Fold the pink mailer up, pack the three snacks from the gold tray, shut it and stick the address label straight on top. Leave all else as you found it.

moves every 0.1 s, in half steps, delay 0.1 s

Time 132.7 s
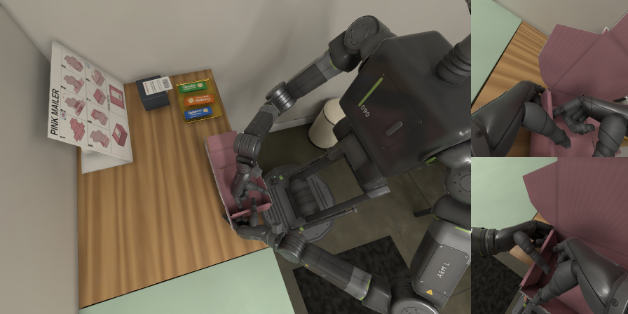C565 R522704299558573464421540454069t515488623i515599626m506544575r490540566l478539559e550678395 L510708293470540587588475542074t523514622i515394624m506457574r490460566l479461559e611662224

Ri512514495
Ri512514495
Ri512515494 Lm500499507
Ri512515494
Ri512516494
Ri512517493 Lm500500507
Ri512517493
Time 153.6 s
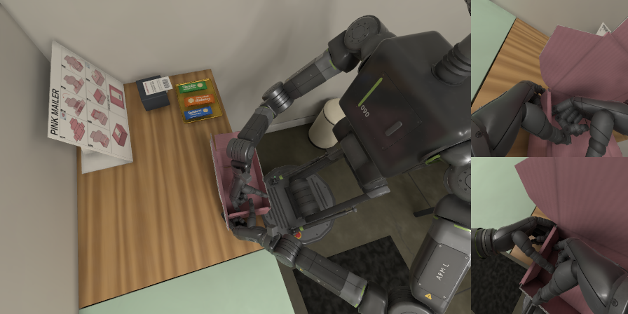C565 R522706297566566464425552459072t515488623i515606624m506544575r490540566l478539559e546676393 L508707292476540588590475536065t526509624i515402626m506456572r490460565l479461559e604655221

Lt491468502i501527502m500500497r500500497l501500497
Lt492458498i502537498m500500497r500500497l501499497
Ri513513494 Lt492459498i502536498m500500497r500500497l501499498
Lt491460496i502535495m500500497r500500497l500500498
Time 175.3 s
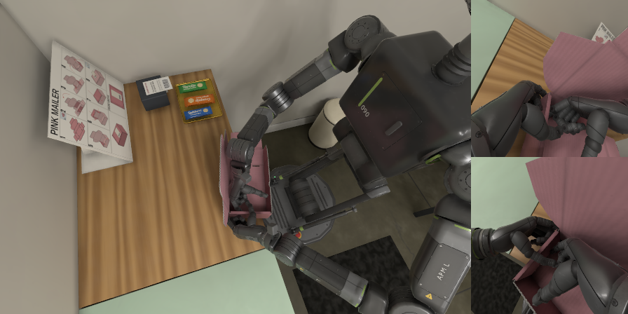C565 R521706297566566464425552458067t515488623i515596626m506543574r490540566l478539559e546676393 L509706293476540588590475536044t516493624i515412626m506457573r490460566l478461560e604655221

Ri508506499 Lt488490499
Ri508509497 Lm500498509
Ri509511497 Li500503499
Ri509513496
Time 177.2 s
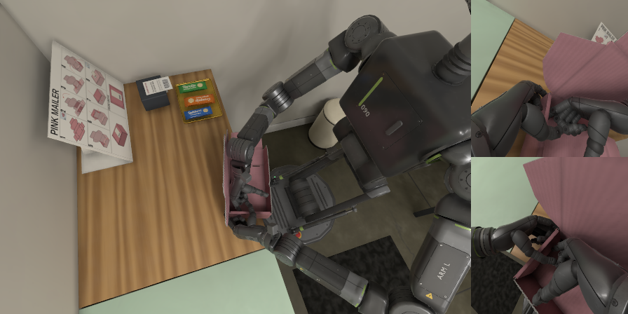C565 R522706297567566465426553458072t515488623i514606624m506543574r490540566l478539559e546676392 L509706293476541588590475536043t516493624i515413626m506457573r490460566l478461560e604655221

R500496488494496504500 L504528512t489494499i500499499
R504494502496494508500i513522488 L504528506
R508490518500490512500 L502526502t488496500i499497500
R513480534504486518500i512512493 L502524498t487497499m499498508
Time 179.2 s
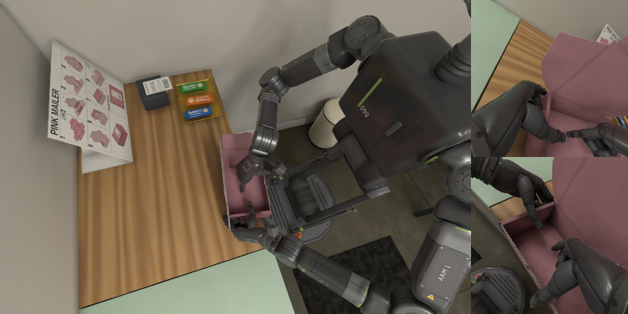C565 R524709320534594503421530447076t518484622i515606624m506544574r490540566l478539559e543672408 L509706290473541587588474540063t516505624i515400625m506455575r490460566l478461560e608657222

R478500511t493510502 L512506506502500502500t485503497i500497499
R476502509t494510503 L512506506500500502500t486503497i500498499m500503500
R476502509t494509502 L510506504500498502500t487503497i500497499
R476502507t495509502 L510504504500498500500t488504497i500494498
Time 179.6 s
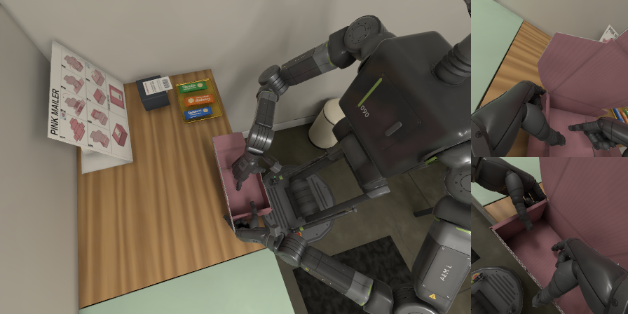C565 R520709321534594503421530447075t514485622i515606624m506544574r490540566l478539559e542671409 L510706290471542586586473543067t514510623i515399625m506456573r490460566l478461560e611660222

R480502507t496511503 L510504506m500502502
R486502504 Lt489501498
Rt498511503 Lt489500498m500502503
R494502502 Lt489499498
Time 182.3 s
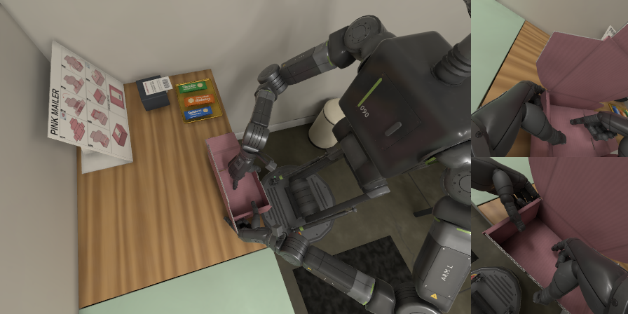C565 R518709322534594503421530447069t516492623i515606624m506544574r490540566l478539559e542670409 L511706290471542586586473542065t517506623i515396624m506457574r490460566l478461560e612660222

Lt495501500m500499502
Lt494501499
Lt495501499
Rt500501500
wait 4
Rt499500500
hold
hold
hold
Rt500501501
Lm499499501
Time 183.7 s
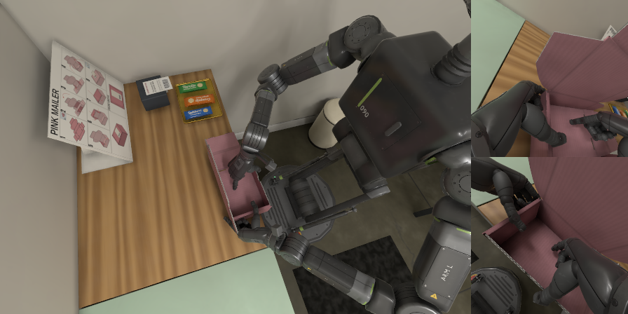C565 R518709322534594502421530447071t515489623i515606624m506544574r490540566l478539559e542670409 L511706290471541586586472542066t518507623i515396624m505456574r490460566l478461560e612660222

hold
hold
hold
hold
hold
Rt501503500
Lm501500502
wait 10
Lt494501499m499500502
hold
hold
hold
hold
Lt494501500
Rt500501501 Lm501500502
hold
hold
Lm500500501
Rt500502500
hold
hold
hold
hold
hold
hold
hold
hold
hold
Lm499499501
hold
hold
Lm500500501
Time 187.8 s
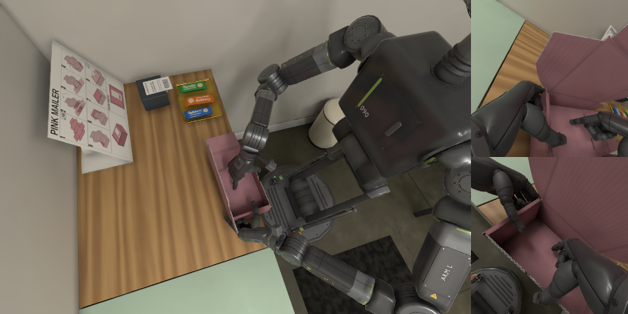C565 R518709322534594502421530447069t516491623i515606624m506544574r490540566l478539559e542670409 L511706290471541586586472542067t517508623i515396624m506456574r490460566l478461560e612660222

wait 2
R504486506500498500500
R510472512498496502500
R512464516t500499501 Lm501500501
R512462518496496502500t500497500 L502502502500500500500
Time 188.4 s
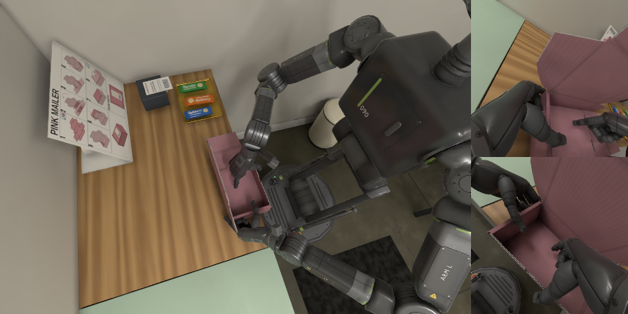C565 R519705324533594502422529445069t516491623i515606624m506544574r490540566l478539559e542669411 L511706291471541586586472542067t517508623i515396624m506456574r490460566l478461560e612660222

R507454522494492504500 L498494498504496490500
R499446530492488506500t500498500e489474540 L492486494508492482500
R495440536490486508500 L488478492507490478500
R491442540490484510500 L488478488507490478500t501503500
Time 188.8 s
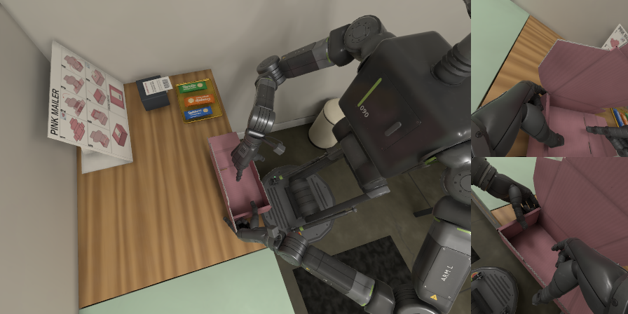C565 R519693330528596498425521437073t515488623i515606624m506544574r490540566l478539559e540665419 L509703289472541587579459545067t512508623i515396624m507456575r490460566l478461560e610658221

R481456555484476514500 L499478474506496490500t503504500m500500499
R472470573478468519500 L511484462500502502500t503504500
R466478583477464521500 L519486453498504510500
R462484583475464521500 L523486457496504512500e523456469
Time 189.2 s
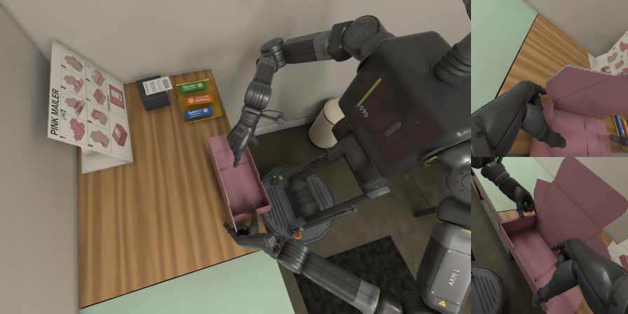C565 R512687345516598489441501419072t515488623i515606624m506544574r490540566l478539559e545656439 L511700281471540587580460545071t515512623i515396624m507456574r490460566l478461560e611651217

R452500579475464521500 L537482467490508510500e531458471
R438516576477466521500 L553478479484510508500e543464475
R430524574477466521500 L564478486480512507500e551468479
R430526570477466521500 L562476488478514507500
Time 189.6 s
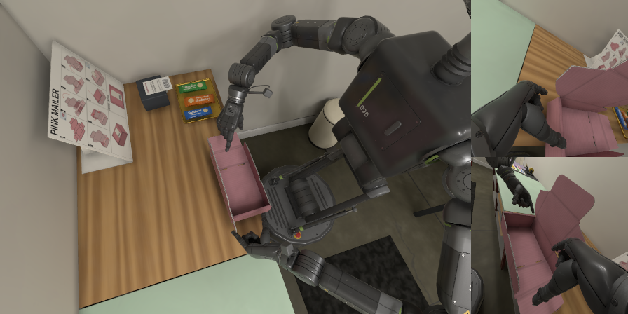C565 R501689358507597477461481410072t515488623i515606624m506544574r490540566l478539559e553648452 L521697277474547584584469543071t515512623i515396624m507456574r490460566l478461560e620644211

R435528558478470519500 L552474501474518503500
R441530546480474517500 L540470513472522499500
R449534533484478514500 L527464527468526493500
R453536525488480512500 L519462536466528489500
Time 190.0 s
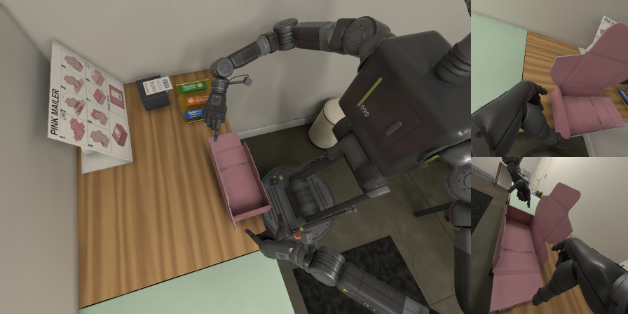C565 R487697369500593463483463408072t515488623i515606624m506544574r490540566l478539559e554653449 L531690279489567574591476534071t515512623i515396624m507456574r490460566l478461560e623637209

R452538519490482512500 L515460540464530489500
R454536519490484510500 L513462542464530489500
R468526515492488508500 L503474556464530487500
R480516509496492506500 L492488574464530487500
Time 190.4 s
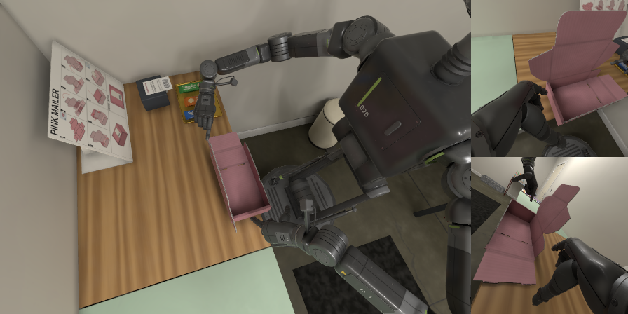C565 R478703372498590456496456410072t515488623i515606624m506544574r490540566l478539559e549659440 L533685289510584554595476520071t515512623i515396624m507456574r490460566l478461560e610636210

L478502587464530489500e365518554
R498502502 L470510593464530489500
L469512597464530489500
L472510593466526489500
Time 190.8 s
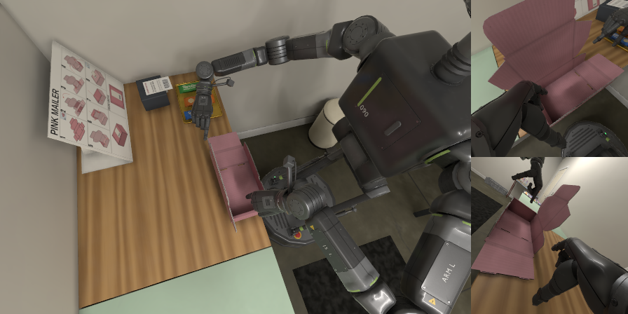C565 R477704373498590457497457410072t515488623i515606624m506544574r490540566l478539559e547659438 L528687305525592530596472508071t515512623i515396624m507456574r490460566l478461560e581639224

L484504558478518493500
L495500520
hold
R504496496500500500500
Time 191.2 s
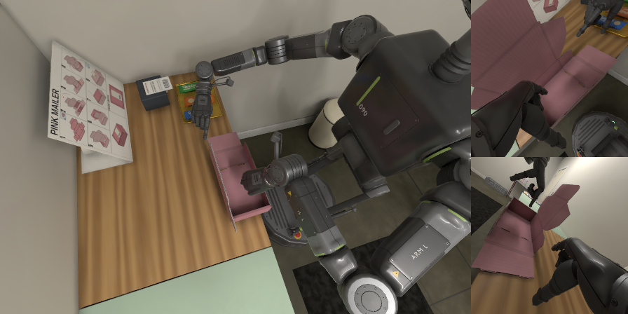C565 R477704373498590457497457410072t515488623i515606624m506544574r490540566l478539559e548659438 L526688312530594518595469503071t515512623i515396624m507456574r490460566l478461560e571639233

hold
L502498502
hold
hold
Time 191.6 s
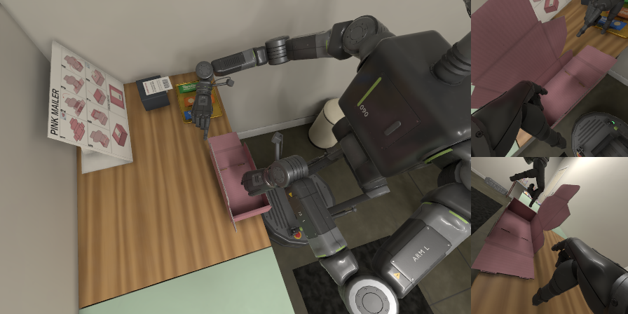C565 R477704373498590456496456410072t515488623i515606624m506544574r490540566l478539559e547659438 L526688313530594519595469503071t515512623i515396624m507456574r490460566l478461560e571639233

hold
hold
hold
Rt520512503i501507497m500500508r500500502
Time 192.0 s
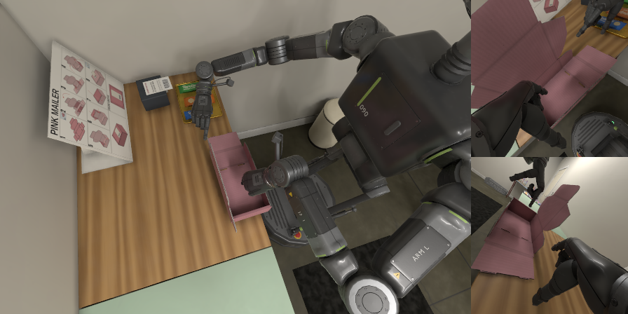C565 R477704373498590456497456410072t515488623i515606624m506544574r490540566l478539559e547659438 L526688313530594519595469503071t515512623i515396624m507456574r490460566l478461560e572639233

Rt550542495i505521489m498513535r499501520l501499507
Rt558571477i508528483m497559550r495531550l496509531
Rt532587458i510530476m498601521r493584542l486547543
Rt494575457m500588493r493600506l480580518
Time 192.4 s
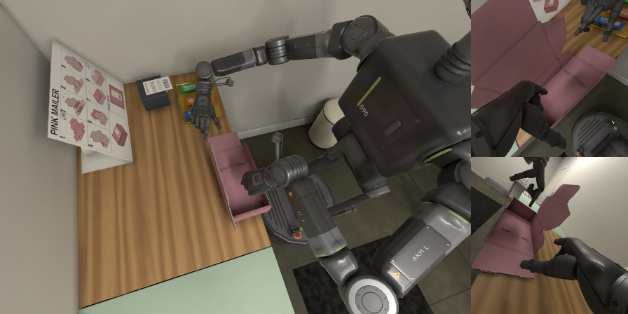C565 R477704373498590456497456410046t581557601i523633608m503603627r486574619l474550594e547659438 L526688313530594519595469503071t515512623i515396624m507456574r490460566l478461560e571639233

Rt478545474i503509490r497565484l485570493
Rt483517491m501512491l492532485
Rt495500503i501499501m501491507r501499500l497507494
Rt494492511i502488510m501446520r502467517l500490507
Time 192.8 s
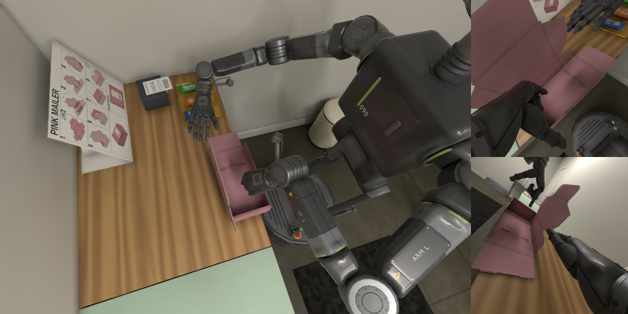C565 R477704373498590456497456410027t560600577i526639602m504646610r483638604l457618590e547659438 L526688313530594519595469503071t515512623i515396624m507456574r490460566l478461560e571639233

Rt487486515i503483514m501402494r505417505l510453515
Rt478482514i502480513m501411451r507406462l519423489
Rt479488508i501486508m497453439r505441442l517437460
Rt487492502i500492504m499490467r502483457l514472453
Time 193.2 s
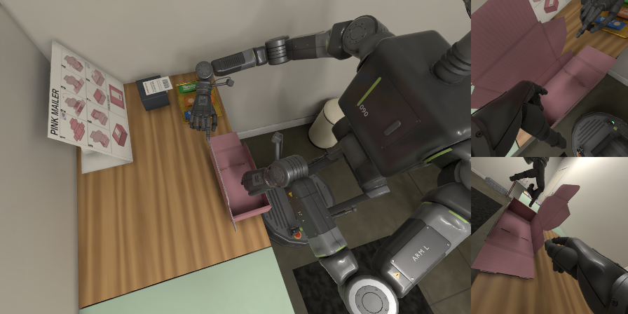C565 R477704373498590456497456410000t535582595i529615620m505540570r490537570l477538571e547659438 L526688313530594519595469503071t515512623i515396624m507456574r490460566l478461560e571639233

Ri500496502m501499492
Rt499497500i500498500m501501496r500501494
Rt500498501r500501495l500500497
Ri500498500r500500498
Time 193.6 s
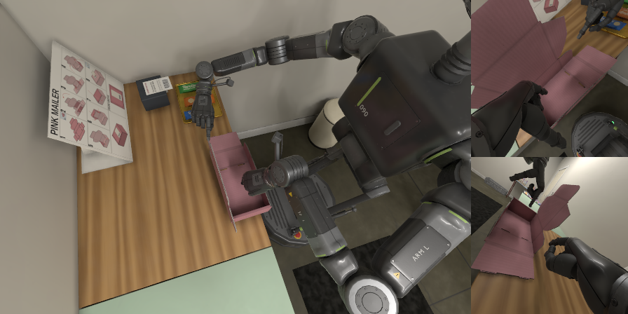C565 R477704373498590456497456410000t533578594i529612621m506541565r490537560l478537555e547659438 L526688313530594519595469503071t515512623i515396624m507456574r490460566l478461560e571639233

Rt500499500r500500498
hold
hold
hold
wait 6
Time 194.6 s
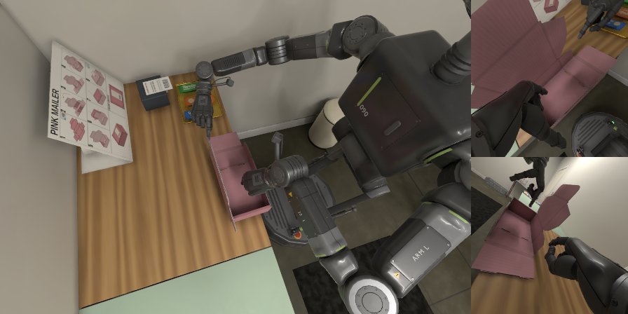C565 R477704373498590456497456410000t533578594i529610621m506541564r490537559l478537554e547659438 L526688313530594519595469503071t515512623i515396624m507456574r490460566l478461560e571639233

hold
hold
hold
hold
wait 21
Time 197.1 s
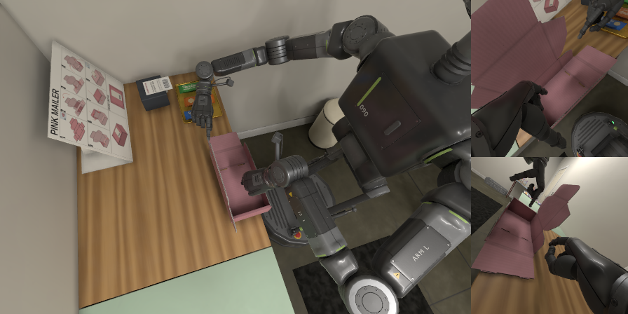C565 R477704373498590456497456410000t533578594i529610621m506541564r490537559l478537554e547659438 L526688313530594519595469503071t515512623i515396624m507456574r490460566l478461560e571639233

hold
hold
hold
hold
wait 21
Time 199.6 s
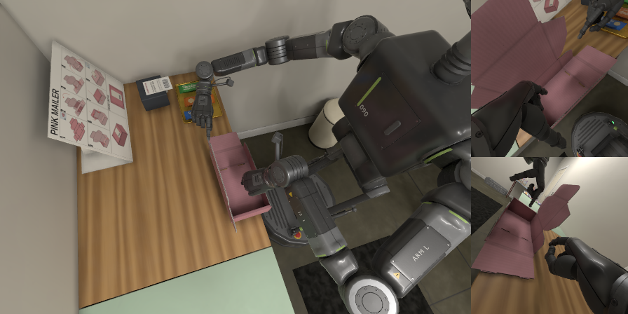C565 R477704373498590456497456410000t533578594i529610621m506541564r490537559l478537554e547659438 L526688313530594519595469503071t515512623i515396624m507456574r490460566l478461560e571639233

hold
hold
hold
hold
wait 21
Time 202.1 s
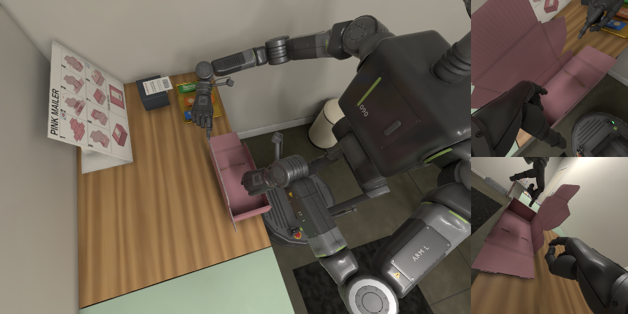C565 R477704373498590456497456410000t533578594i529610621m506541564r490537559l478537554e547659438 L526688313530594519595469503071t515512623i515396624m507456574r490460566l478461560e571639233

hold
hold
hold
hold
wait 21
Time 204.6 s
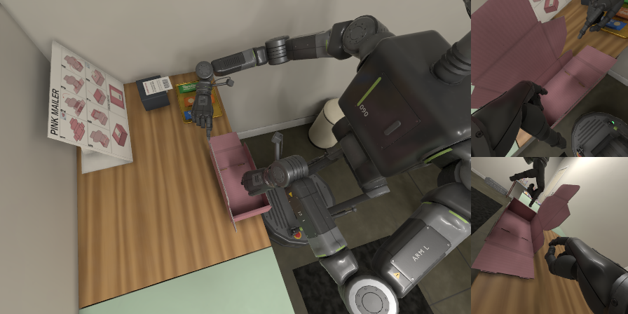C565 R477704373498590456497456410000t533578594i529610621m506541564r490537559l478537554e547659438 L526688313530594519595469503071t515512623i515396624m507456574r490460566l478461560e571639233

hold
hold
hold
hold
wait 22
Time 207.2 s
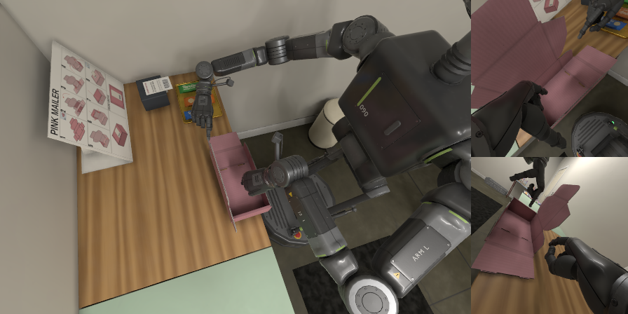C565 R477704373498590456497456410000t533578594i529610621m506541564r490537559l478537554e547659438 L526688313530594519595469503071t515512623i515396624m507456574r490460566l478461560e571639233

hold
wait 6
R494516486496502500500 L506538498
R483534474492504500500 L508578498500502502500e514532504
R479542469490504500500 L510598498
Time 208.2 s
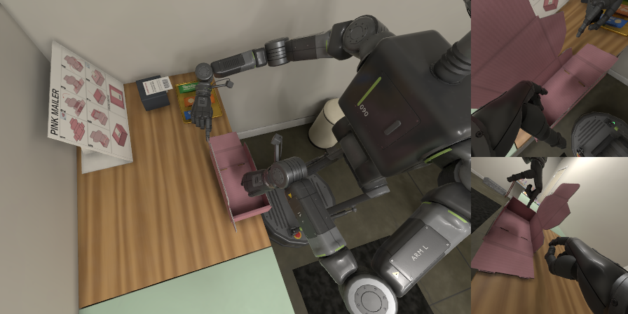C565 R476708370498589454495454411000t533578594i529610621m506541564r490537559l478537554e546661434 L527696313530594519595469503071t515512623i515396624m507456574r490460566l478461560e573643233

R481538470492502502500 L508590498500502502500
R495526474494502502500 L506566500
R507512478 L504540500
R514504482 L504528498
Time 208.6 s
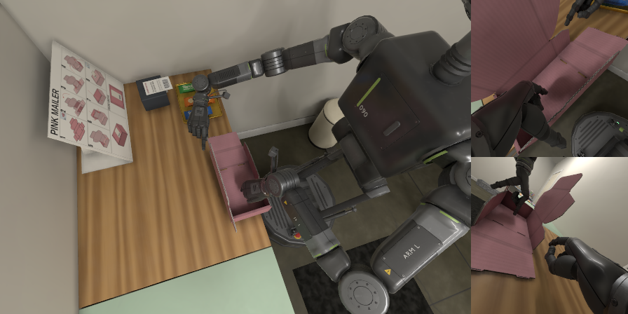C565 R474714365497586450494450414000t533578594i529610621m506541564r490537559l478537554e545665427 L527711313529594518595470502071t515512623i515396624m507456574r490460566l478461560e576649235

R514502482 L502526498
R513504480 L502526498
R517506480 L504534496i501496499
R542504485500508500500 L506536496
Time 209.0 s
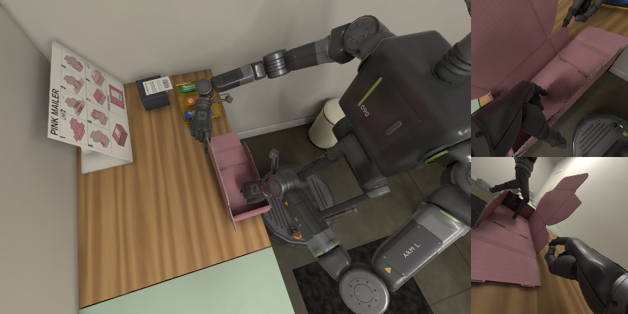C565 R477715361496586450494450414000t533578594i529610621m506541564r490537559l478537554e546666427 L527713313525595519597474502070t515512623i513399625m507456574r490460566l478461560e577651235

R570500490500518500500 L508534496498500490500i503493498
R588500490500526498500e594506582 L508534496i503491497
R589500478500530498500 Li504490497
R581500456500534500500 Li504489496
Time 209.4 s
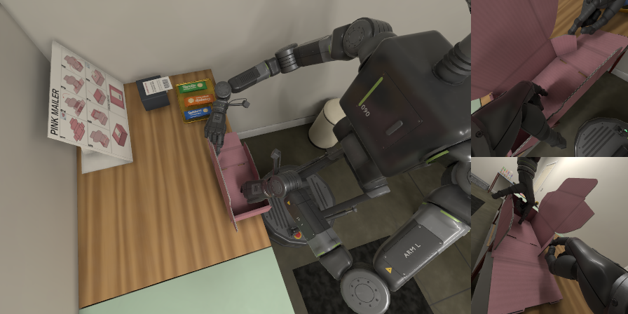C565 R493715358488587452479450416000t533578594i528610621m506541564r490537559l478537554e564668442 L527713313522596518597477502070t515512623i513400625m507456574r490460566l478461560e578651235

R564500440500536500500 Li505488496
R539500445500530500500 Li505488496
R519500459500522500500i502500500 Li505487495
R507498466498518500500 Li505487495
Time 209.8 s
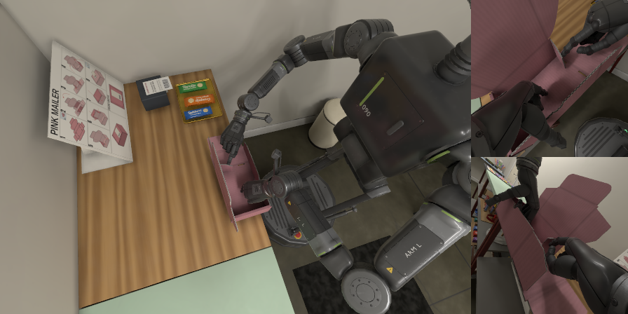C565 R503715348477587456460451423000t533578594i529609621m506541564r490537559l478537554e568666446 L527713313522596518597477502070t515512623i514399625m507456574r490460566l478461560e578652235

R507498466498518500500 Li506486495
R505498460498524500500 Li506484494
R499500452500534500500i500502500
R493500472502526500500e590574406 Li506483493
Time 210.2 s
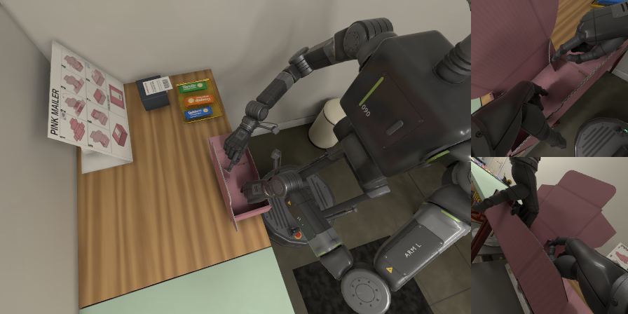C565 R505714339469586459447449432000t533578594i529609622m506541564r490537559l478537554e582680433 L527713313522596518597477502070t515512623i514398625m507456574r490460566l478461560e578652235

R496492516502498500500e512498508 Li507483493
R495482554502470500500i500502499e433424604 Li506483493
R488464566500464498500i500503499 L500530500500502484500
R478450565500468498500e424398590 L500530500i504485493
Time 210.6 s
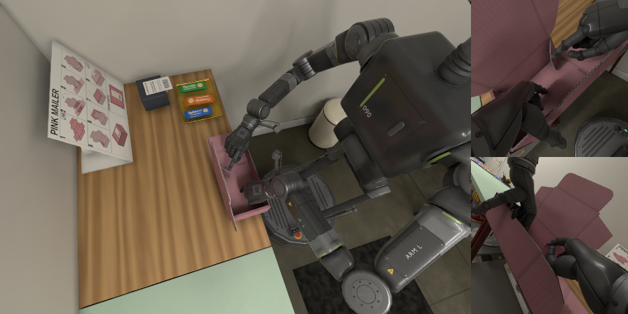C565 R504709349476587456460450424000t533578594i530613621m506541564r490537559l478537554e575670445 L527714313523596518597476502078t515512623i519384619m507456574r490460566l478461560e578652235

R492448564500474500500i499499500e478430561 Li503493496
R520460569496482500500i499497501e527454551 Li502499500
R544476579496486500500e559462550 Li501501500
R554488583496490500500i500499500 Li501504502
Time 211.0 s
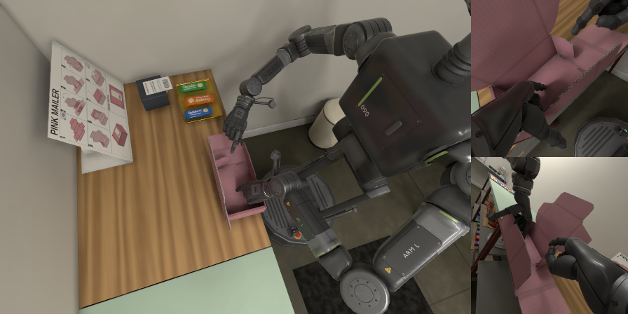C565 R510701364481585452470448420000t533578594i529610622m506541564r490537559l478537554e577658457 L527714313523596518597477501079t515512623i519382618m507456574r490460566l478461560e578652235

R566502570496496500500 Li500507504
R581518552498502500500 Li499510505
R571538528500504500500 Li499512505
R546558511 Li498513505
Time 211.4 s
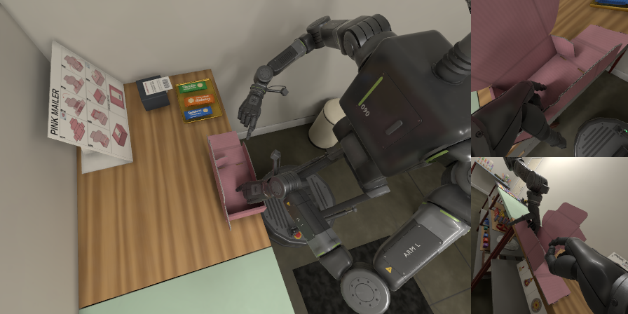C565 R523704374480584450470447421000t533578594i529610621m506541564r490537559l478537554e596655461 L526714313523596518597477501077t515512623i518384619m507456574r490460566l478461560e578652235

R504562494e511538474 Li498515506
R465554479500496498500 Li497517506
R435534466502484498500 Li497519507
R419512452502470500500 Li497521507
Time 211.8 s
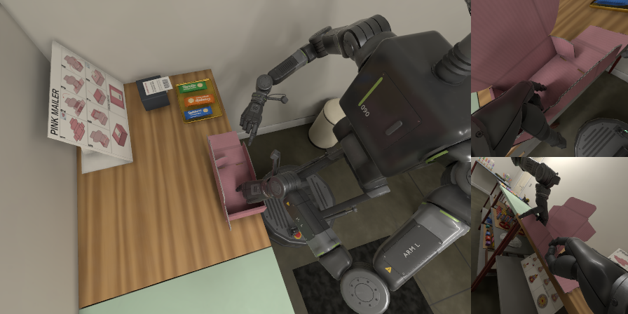C565 R519715370483584449473447420000t533578594i529610621m506541564r490537559l478537554e591665454 L526714313522596518597477501076t515512623i517386620m507456574r490460566l478461560e578652235

R424496440504460500500 Li497522507
R442492428510456498500 Li497522507
R470490423516456498500 Li498523507
R494488424518456500500i500503499 Li498523506
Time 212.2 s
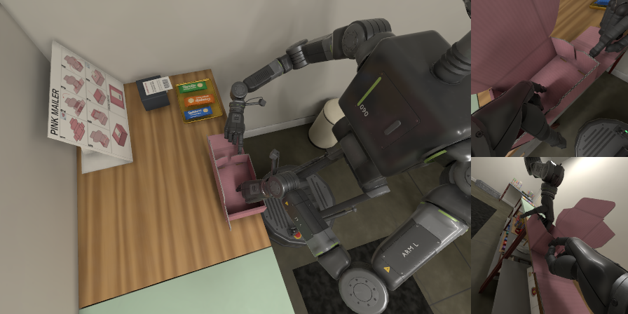C565 R507715357499588452499452413000t533578594i529608622m506541564r490537559l478537554e567669442 L525714313522596518597477501074t515512623i516390622m507456574r490460566l478461560e577652235

R514488434518456502500i500503499 Li498523506
R527488447516458504500 Li498524506
R511486480508482502500
R478482519496514498500i501502499 Li497526506
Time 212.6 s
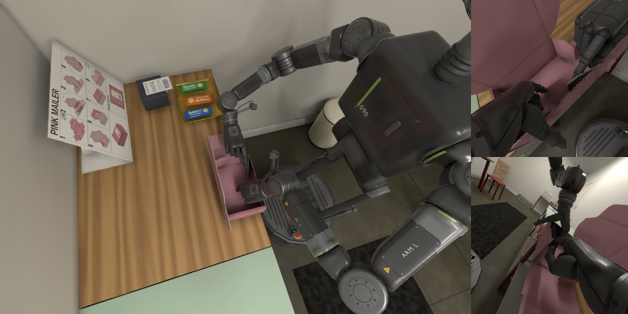C565 R511713346509592462522461411000t533578594i528610621m506541564r490537559l478537554e556669434 L525714313522596519597477500074t515512623i516391622m507456574r490460566l478461560e577652235

R465466545488534498500e527482545 Li497526506
R477442553486536498500 Li497527506
R501446554488532500500i500499500 Li497527506
R524474557488532502500 Li498528506
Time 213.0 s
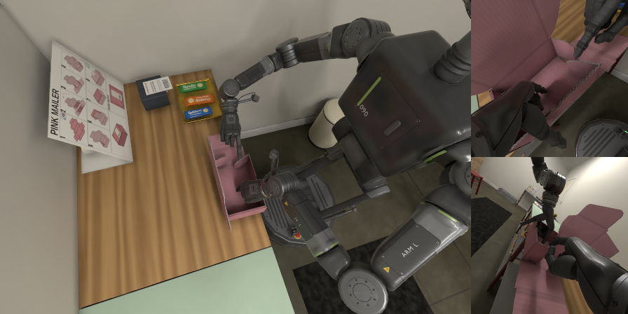C565 R506703357500588453500453412000t533578594i529611621m506541564r490537559l478537554e564664446 L525714313522596518597477500073t515512623i515393623m507456574r490460566l478461560e577652235

R538498559488532502500i500499501
R542506559488532502500
R544508559486532502500
R542510557488532502500 Li500521504
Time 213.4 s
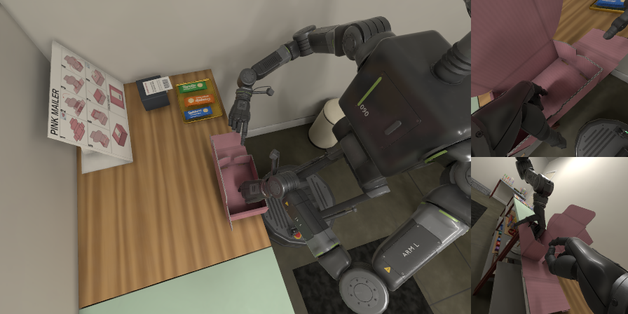C565 R514703370487583447481445419000t533578594i529610621m506541564r490537559l478537554e584660457 L525714313522596518597478500070t515512623i514398625m507456574r490460566l478461560e577652235

R539510555488534502500
R539508555488534502500 Li500519503
R529506541492524502500
R512504518 Li500518503
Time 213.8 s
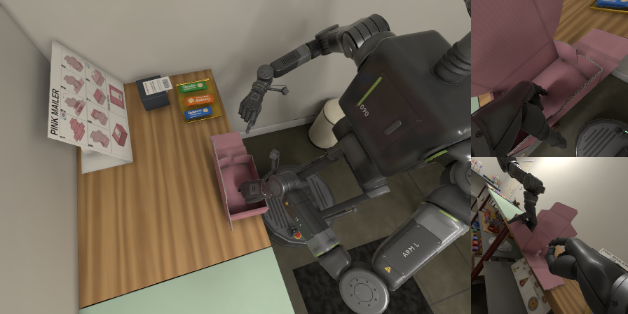C565 R522705381473579445465439429000t533578594i529610622m506541564r490537559l478537554e606660457 L525713313522596518597478501071t515512623i514397624m507456574r490460566l478461560e577652235

R500502502500502500500
Li500519504
Li500518504
hold
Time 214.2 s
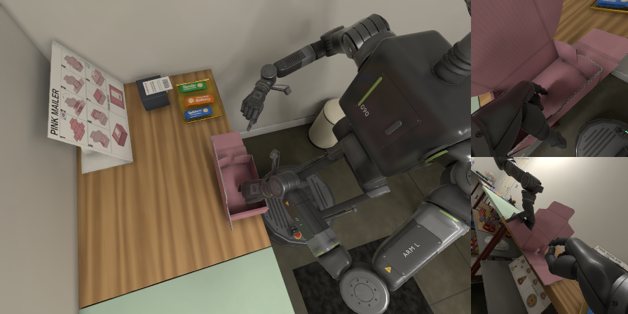C565 R522705382472579445465438430000t533578594i529610622m506541564r490537559l478537554e607660456 L525713313522596518597478501071t515512623i515397625m507456574r490460566l478461560e577652235

Li500517503
Li500516503
hold
Li500516503
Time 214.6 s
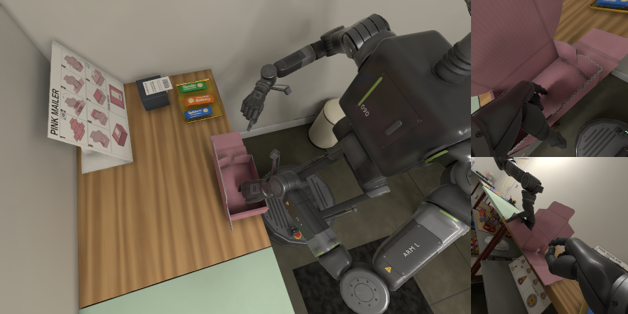C565 R522705382472579445465438430000t533578594i529610622m506541564r490537559l478537554e607660457 L525713313522596518597478501071t515512623i515396624m507456574r490460566l478461560e577652235

hold
Li500515503
Li500515504
Li500514504
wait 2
